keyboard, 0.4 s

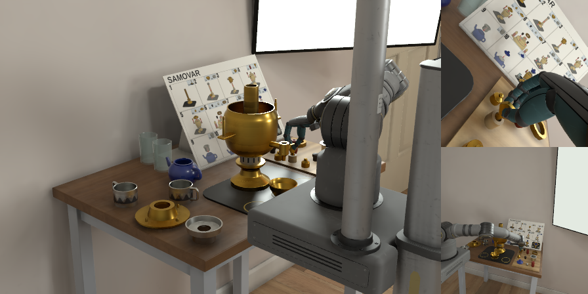R 213 669 1819, -15 98 14, -72 -21 66, 3, tips 14 31 104, 20 48 105, 5 46 105. Base. Camera 730, 0 35 94, 100 1 0

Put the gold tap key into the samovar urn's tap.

> d1 r20 s1 x3 thumb 0 -1 1
